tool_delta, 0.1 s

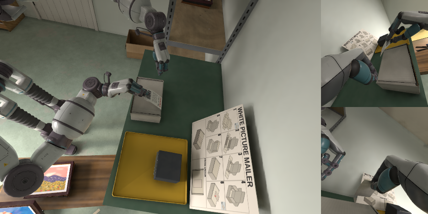R 10 668 456, 92 39 -10, 36 -90 -24, 0, tips 21 48 153, 25 63 155, 8 56 79. L 83 696 630, 7 98 -16, -43 18 89, 0, tips 20 -53 153, 25 -65 155, 9 -56 79. Base. Camera 1692, 11 86 50, 99 -12 0

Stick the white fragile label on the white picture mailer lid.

R530490492500501499500t503508498i501495498m500500500 L500500500500500500500t506464482i507535481m500500500 B500500500
